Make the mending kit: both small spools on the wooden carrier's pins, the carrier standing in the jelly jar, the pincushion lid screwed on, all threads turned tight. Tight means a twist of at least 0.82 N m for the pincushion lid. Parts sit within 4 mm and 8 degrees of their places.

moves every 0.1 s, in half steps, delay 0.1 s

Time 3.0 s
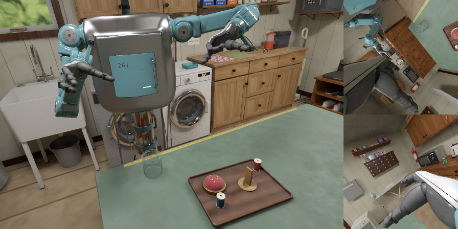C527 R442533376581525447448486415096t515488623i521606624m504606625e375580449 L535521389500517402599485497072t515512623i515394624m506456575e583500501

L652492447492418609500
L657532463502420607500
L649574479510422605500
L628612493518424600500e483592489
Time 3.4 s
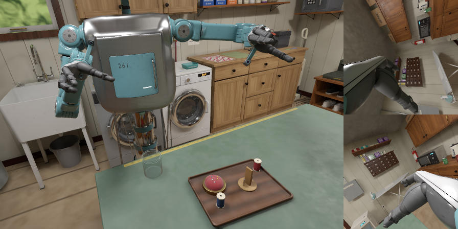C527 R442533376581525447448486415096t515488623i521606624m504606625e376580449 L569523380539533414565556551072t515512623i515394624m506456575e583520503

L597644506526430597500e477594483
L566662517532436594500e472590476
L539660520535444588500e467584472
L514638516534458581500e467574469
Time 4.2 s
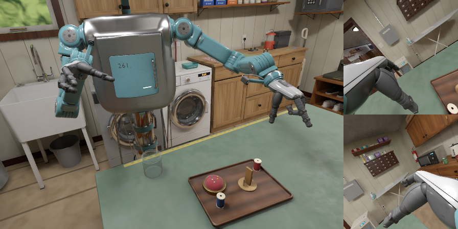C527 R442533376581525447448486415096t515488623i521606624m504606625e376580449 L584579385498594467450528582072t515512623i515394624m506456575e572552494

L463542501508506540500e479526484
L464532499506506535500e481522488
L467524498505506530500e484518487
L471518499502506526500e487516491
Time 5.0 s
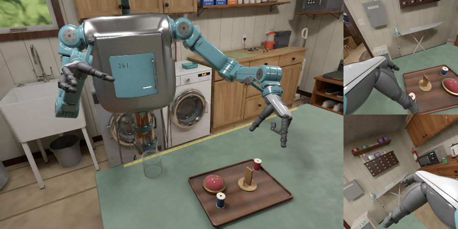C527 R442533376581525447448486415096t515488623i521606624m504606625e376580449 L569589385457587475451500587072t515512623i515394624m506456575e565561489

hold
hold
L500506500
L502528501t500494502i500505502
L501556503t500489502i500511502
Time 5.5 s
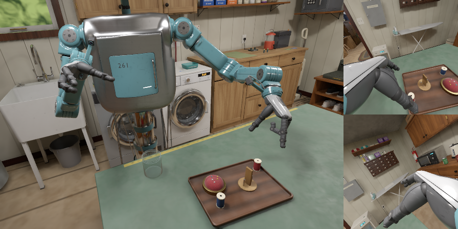C527 R442533376581525447448486415096t515488623i521606624m504606625e376580449 L569590386456587476451500587072t515512623i515394624m506456575e565561489

L501570503t500489501i500511501
L500568504t500489500i500512500
L501544503t500491499i500510499
L500516500t500490500i500511500
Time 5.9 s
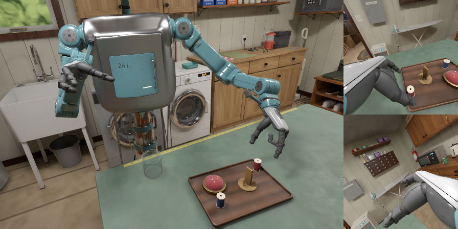C527 R442533376581525447448486415096t515488623i521606624m504606625e376580449 L569603386456587476451500587052t515499625i516408626m506456575e561565490

Lt500489500i500512500
L500500500t500489500i500505500
Lt500492500i500505500
Lt500498500
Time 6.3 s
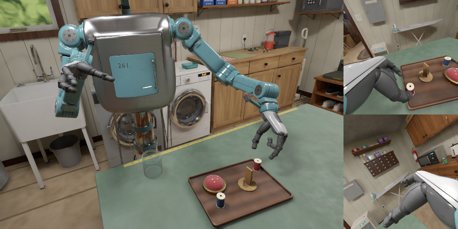C527 R442533376581525447448486415096t515488623i521606624m504606625e376580449 L569605386456587476451500587032t515486625i516422625m506456575e561565490

Lt500498500
Lt500495499i500506499m500500499
Lt500499500i500501500m501500500
Lt500495499i500505499m500500499
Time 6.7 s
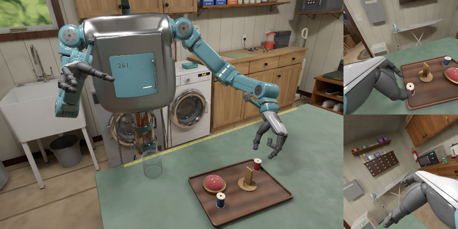C527 R442533376581525447448486415096t515488623i521606624m504606625e376580449 L569605386456587476451500587026t515482624i516425625m506456574e561565490

L498504499t500501500i500498500m500500501
L491520495
L486538493
L482546491
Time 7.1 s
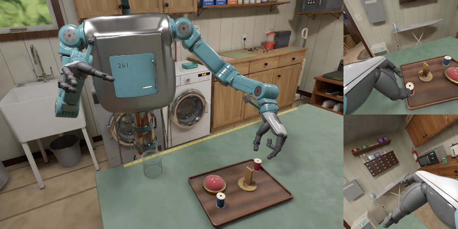C527 R442533376581525447448486415096t515488623i521606624m504606625e376580449 L569607386456587476451500587024t515480624i516426625m506457575e560566489

L486542493
L491526495m500500499
L496510498
hold
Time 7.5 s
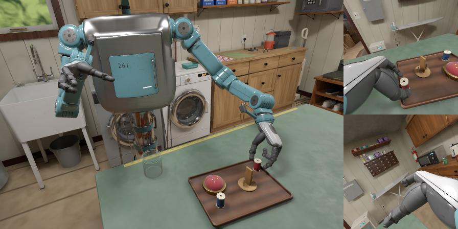C527 R442533376581525447448486415096t515488623i521606624m504606625e376580449 L566615384456587476451500587025t515481624i516425625m506457575e557569487

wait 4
Lt500495500i500504500
hold
hold
Lt500496500i500503500
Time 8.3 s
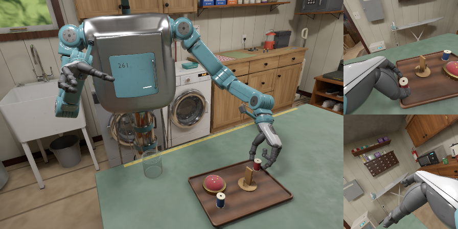C527 R442533376581525447448486415096t515488623i521606624m504606625e376580449 L566615384456587476451500587021t515478624i516428625m506457574e557569487

hold
Lt500497500i500503500
Lt499497500i499503500
Lt499496500i499503500
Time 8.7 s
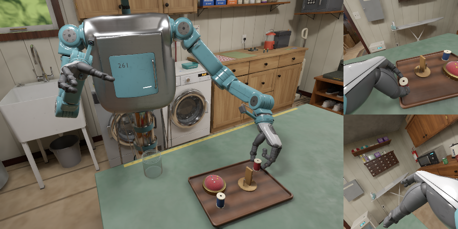C527 R442533376581525447448486415096t515488623i521606624m504606625e376580449 L566615384456587476451500587016t515474624i516430625m506457574e557569487

Lt500496500i500503500
Lt500496500i500504500
Lt500496500i500504500
Lt500499500i500501500
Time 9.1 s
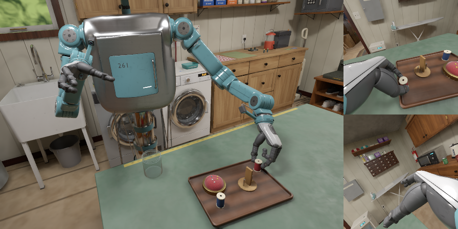C527 R442533376581525447448486415096t515488623i521606624m504606625e376580449 L566615384456587476451500587010t515470624i515433625m506457574e557569487

Lt501495499i501504499m500500499
L500502500t501491497i501509497m500500497
L497492494t501489497i501510497
L489472483t500489497i501511497m500500497
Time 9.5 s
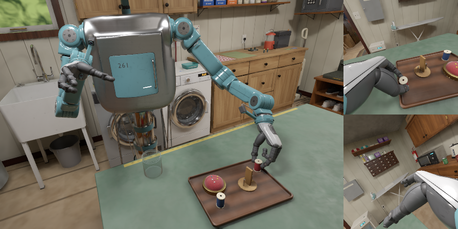C527 R442533376581525447448486415096t515488623i521606624m504606625e376580449 L566615384456587476451500587008t515469624i516435625m506457573e557569487

L478458464500502500500m500500497
L466454444m500500497
L460464438500502500500t501489497m500500497
L463482446
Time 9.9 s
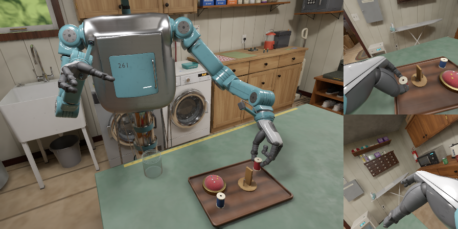C527 R442533376581525447448486416096t515488623i521606624m504606625e376580449 L561608377456587476452500588008t515468624i515436625m506456569e556568481

L473496465m500500497
L488498485
L497500496m500500497
hold
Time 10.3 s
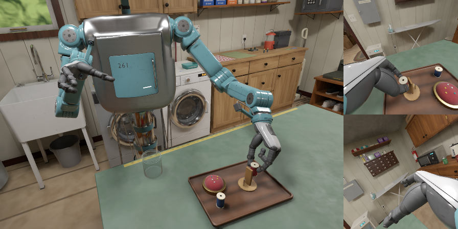C527 R442533376581525447448486415096t515488623i521606624m504606625e376580449 L555606369456587477453500588007t515468624i515436625m506456565e553568474

hold
Lm500499499
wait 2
L497504501
L496506503
L496506503
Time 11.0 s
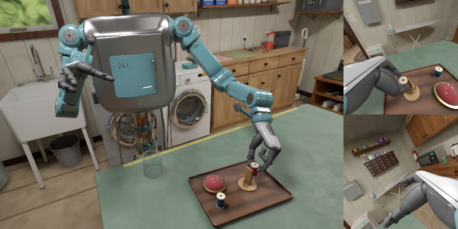C527 R442533376581525447448486415096t515488623i521606624m504606625e376580449 L555606369456587476452500588008t515468624i515436625m506455563e553568474

L499506502
L499506502
L498504504
L499502502
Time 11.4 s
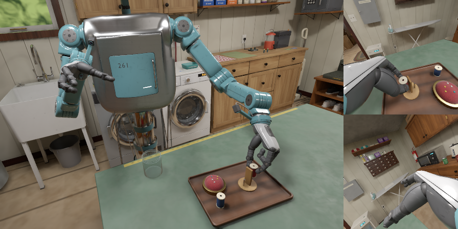C527 R442533376581525447448486415096t515488623i521606624m504606625e376580449 L555607370456587476452500588008t515468624i515436625m506455563e552568474

L500502500
L501504498
L501506498
hold
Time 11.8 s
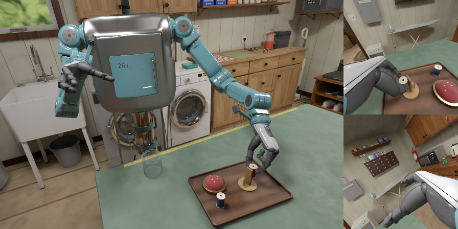C527 R442533376581525447448486415096t515488623i521606624m504606625e376580449 L555608370456587476452500588008t515468624i515436625m506455563e552568474

hold
hold
L500512500
L500524500
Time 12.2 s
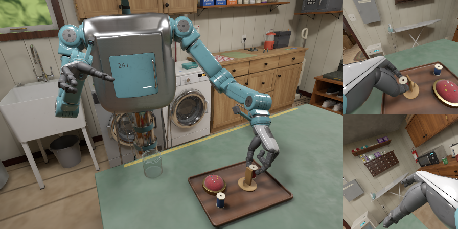C527 R442533376581525447448486415096t515488623i521606624m504606625e376580449 L555608370456587476452500588008t515468624i515436625m506455563e552568474

L500528500
L500522500
L500512500t500489497
L500506500
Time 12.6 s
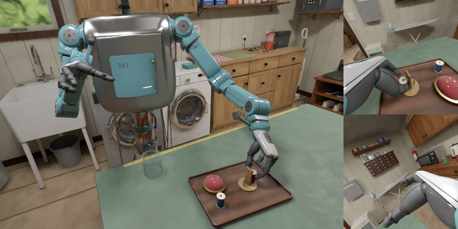C527 R442533376581525447448486415096t515488623i521606624m504606625e376580449 L555613370456587476453500588008t515468624i515436625m506455563e551569474

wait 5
Lt500494499i501505499
Lt500501500i500501500
Li500499500
Lt500501500i500498500
Lt500502500i500498500
Lt500503500i500497500
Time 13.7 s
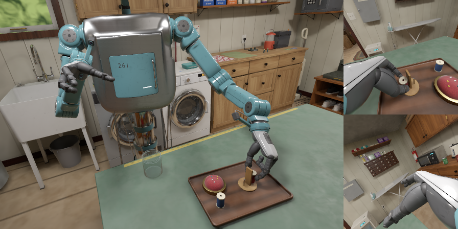C527 R442533376581525447448486415096t515488623i521606624m504606625e376580449 L555614370456587476452500588011t515470624i515434625m506455563e551569473

Lt500510500i500492500m500501504
Lt500510500m500502507
Lm500501508
Lm500500506
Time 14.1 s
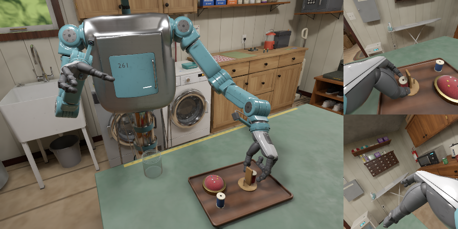C527 R442533376581525447448486415096t515488623i521606624m504606625e376580449 L555614370456587476452500588022t515478625i515427625m506457567e550569473

Lm500499504
Lm500499503
L500488500
L500466500
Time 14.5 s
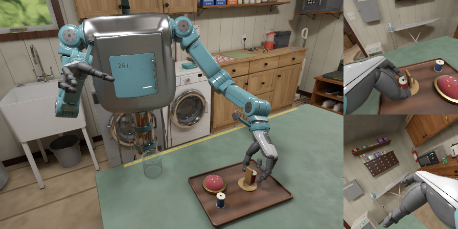C527 R442533376581525447448486415096t515488623i521606624m504606625e376580449 L555614370456587476452500588026t515481624i515425625m506456573e550569473

L492444494499500502500
L477432483496500507500
L458442469494500511500
L437468456493500512500
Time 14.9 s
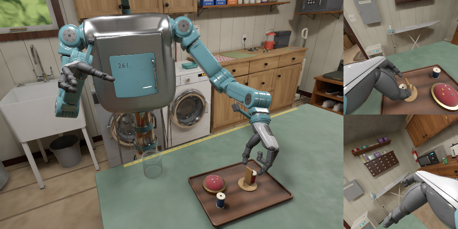C527 R442533376581525447448486415096t515488623i521606624m504606625e376580449 L553603368454585475452500588026t515482624i515425625m506456574e552568473

L428496448494500511500
L426514447494498511500
L435524452493498510500
L449530464494498508500
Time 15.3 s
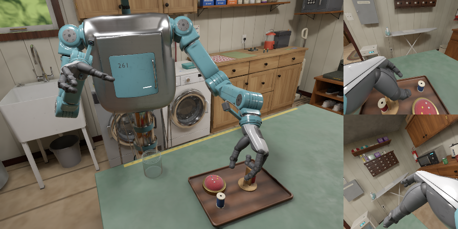C527 R442533376581525447448486416096t515488623i521606624m504606625e376580449 L538601358447580472452499588026t515482624i515425625m506456574e544569465

L468524479497500505500
L487512491
L497504496
hold
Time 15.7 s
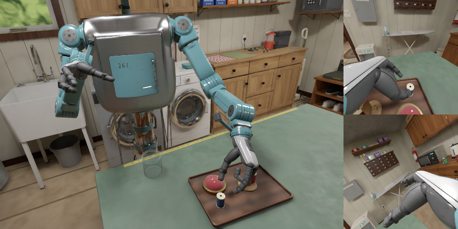C527 R442533376581525447448486415096t515488623i521606624m504606625e376580449 L530605352444577469452500588026t515482624i515425625m506456574e539570461

hold
hold
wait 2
L491520495
L481540490
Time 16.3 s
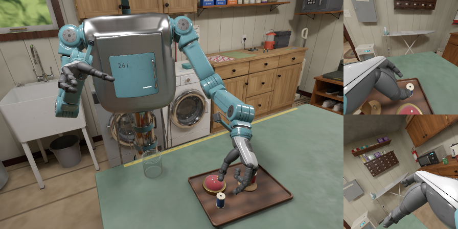C527 R442533376581525447448486415096t515488623i521606624m504606625e376580449 L530605352444577469452500588026t515482624i515425625m506456574e538570461

L477544488497498501500
L481540490
L488526496500500500500
L496510498
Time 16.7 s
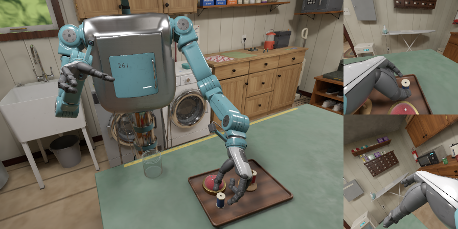C527 R442533376581525447448486415096t515488623i521606624m504606625e376580449 L526614350444576468451500587026t515482624i515425625m506456574e534571458

hold
L498500499
hold
hold
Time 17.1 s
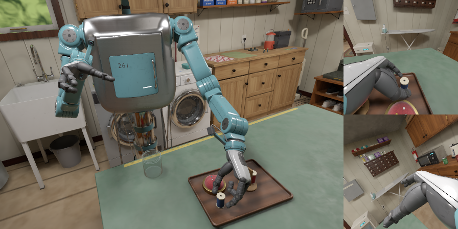C527 R442533376581525447448486415096t515488623i521606624m504606625e376580449 L526615350444577469451500587026t515482624i515425625m506456574e534570458

hold
Lt500495500i500504500
hold
Lt500495500i500504500
Lt500495500i500504500
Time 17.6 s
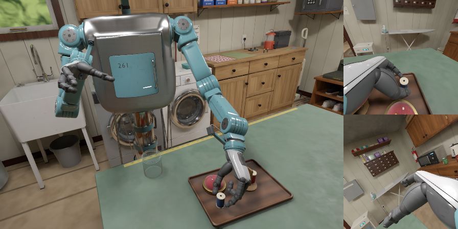C527 R442533376581525447448486415096t515488623i521606624m504606625e376580449 L525615349444577469451500587020t515477624i515428625m506456574e533570458

Lt500496500i500504500
Lt500496500i500504500
Lt500495500i500504500
Lt500495500i500504500
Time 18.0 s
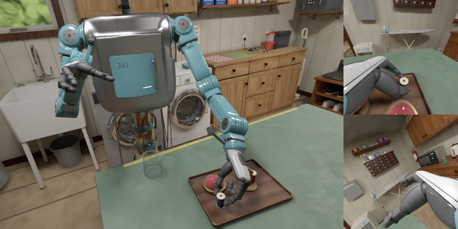C527 R442533376581525447448486415096t515488623i521606624m504606625e376580449 L525615349444577469451500587013t515473625i515433625m506456574e533570458

Lt500495500i500504500
Lt500499500i500501500
Lt500496499i500504499m500500499
Lt500491497i501509497m500500497
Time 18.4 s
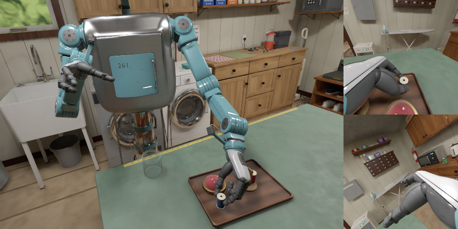C527 R442533376581525447448486415096t515488623i521606624m504606625e376580449 L525615349444577469451500587010t515470625i515434626m506456574e534570458

Lt501488496i502511497
Lm500500497
L507492504i502511497m500500497
L517476511m500500497
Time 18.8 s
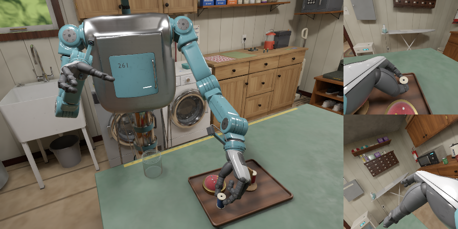C527 R442533376581525447448486415096t515488623i521606624m504606625e376580449 L526615350444577469451500587007t515468624i516436625m507456571e533570458

L534466525m500500497
L552464539500502500500
L563468547i501511497m500500497
L569472550
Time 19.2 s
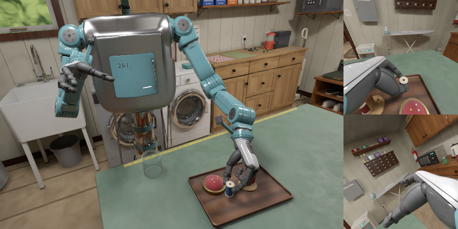C527 R442533376581525447448486415096t515488623i521606624m504606625e376580449 L534608356444577469452501588007t515468624i516436625m507456567e539571463

L563482544500502500500m500500497
L551494536
L534502522
L515502510m500499499
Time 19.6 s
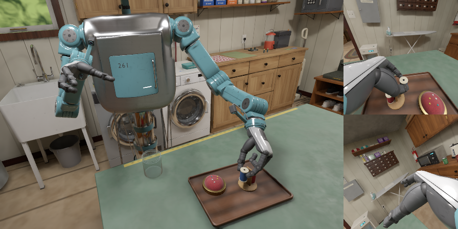C527 R442533376581525447448486415096t515488623i521606624m504606625e376580449 L547605365444577469452501588007t515468624i516436625m507456564e548570471

L505500503
L502500501
hold
hold
hold
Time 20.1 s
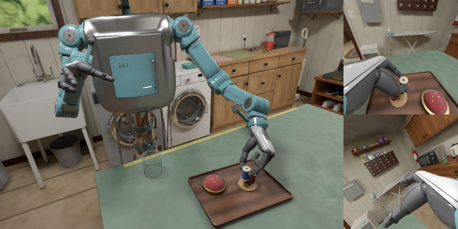C527 R442533376581525447448486415096t515488623i521606624m504606625e376580449 L548605365444577469453501588008t515468624i516436625m507455563e549570473

hold
L501504503
L501508503
L501508503
L499506502
L499506502
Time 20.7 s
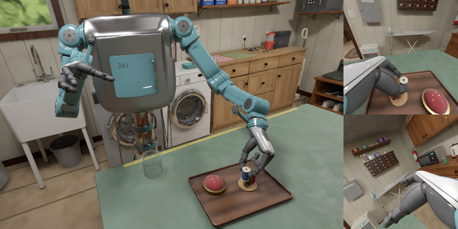C527 R442533376581525447448486415096t515488623i521606624m504606625e376580449 L548606366444577469453501588008t515468624i516436625m507455563e549570473

L498504504
hold
L500502500
L501504498
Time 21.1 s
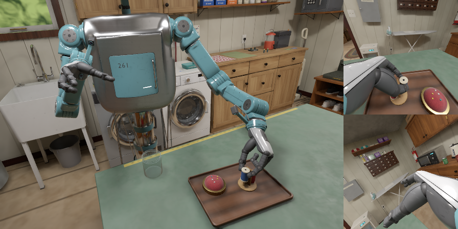C527 R442533376581525447448486415096t515488623i521606624m504606625e376580449 L547607366444577469453501588008t515468624i516436625m507455563e549571474

L501504498
hold
hold
L500514500t501491498i501510497
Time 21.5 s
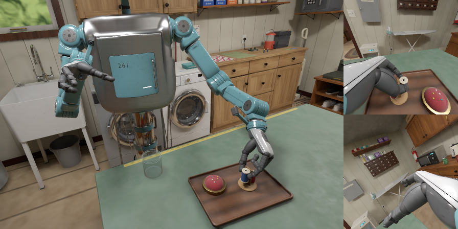C527 R442533376581525447448486415096t515488623i521606624m504606625e376580449 L548608366444577469453501588008t515468624i516436625m507455563e549571473

L500526500t501492498i501509498
L500526500t501494498i501508498
L500520500t501494499i501507499
L500514500i501506499
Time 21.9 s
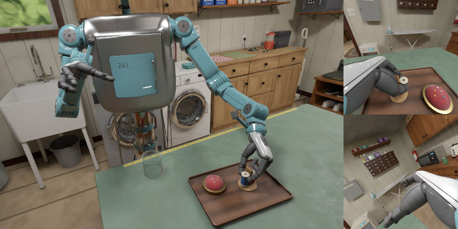C527 R442533376581525447448486415096t515488623i521606624m504606625e376580449 L548612366444577469453500588008t515468624i515436625m507455563e547571473

Lt500495499
L500502500m500500501
hold
Li500505499m500501502
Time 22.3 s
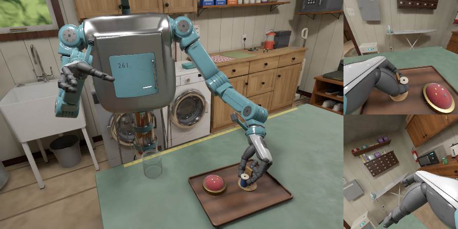C527 R442533376581525447448486415096t515488623i521606624m504606625e376580449 L548614366444577469453501588009t515469624i515436626m507455563e547571472

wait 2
Rt500501500 Lt500498499i500503499
Rt500509503i500495502m500497501 Lt500501500i501500500m500499499
Rt500501501i500498501m500498500 Li500499500
Rt500508502i500496501m500498500 Lt500501500i500498500
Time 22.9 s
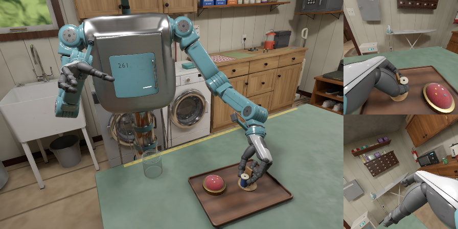C527 R442533376581525447448486415096t515491624i521604625m504606626e376580449 L548614366444577469453501588009t515470624i515435625m507456565e547571472

Rt500499499i500499500m500498499 Lt500502500i500498500
Rt500499500i500501500 Lt500503500i500497500
Rm500499500 Lt500506500i500496500m500502503
Lm500501507
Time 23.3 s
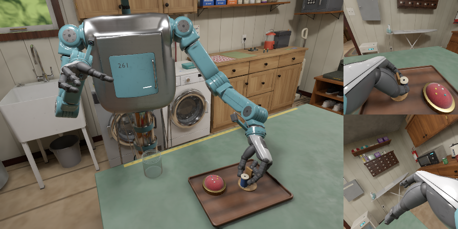C527 R442533376581525447448486415093t515493624i521598626m504602625e376580449 L548614366444577469453501588013t515472624i515433626m507455564e547571472

Lt500503500m500501507
Lm499500506
R503516504501498498500 L500486500m499500502
R507542508502496496500 L500462500502496501500m500500502
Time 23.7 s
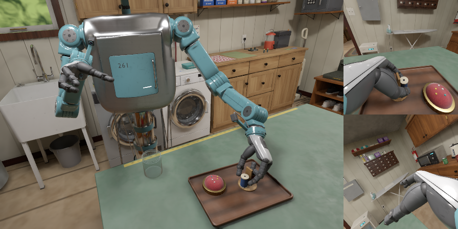C527 R442533376581525447448486415095t515492624i521601626m504602625e376580449 L548614366444577469453501588018t515477624i515430626m507457572e547571472

R510570512505492496500 L499452502503488499500
R513590514505488494500e469514567 L496458503504474500500m500500502
R517602516506488492500e467512571 L496466503504466500500
R516606517507488490500 L496470500505462498500
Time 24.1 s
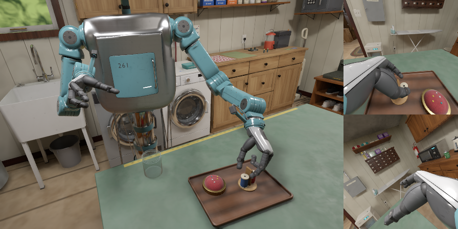C527 R444546379584524452453490412095t515492624i521601626m504602625e371583460 L548605366447577465444499583019t515477624i515429626m506457574e547572475

R518606518509488491500 L497468501505460498500
R518606518508488493500 L496470503505462498500
R518606518506486492500 L499470502505462498500
R516604517506486492500 L497470501505460498500
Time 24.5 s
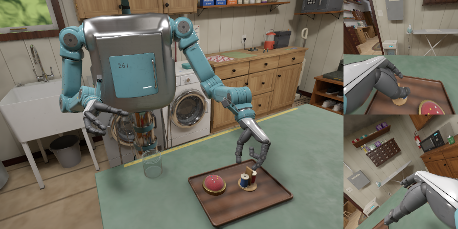C527 R448569383590521461460498408095t515492624i521601626m504602625e368584474 L548599366459579455423497564019t515477624i515429626m506457574e540576475

R516604517509488491500 L497468501506460497500
R516604517509488491500 L497470501506462497500
R516606517506488492500 L497470501505462498500
R517606516506488492500 L495470502507462499500e485490465
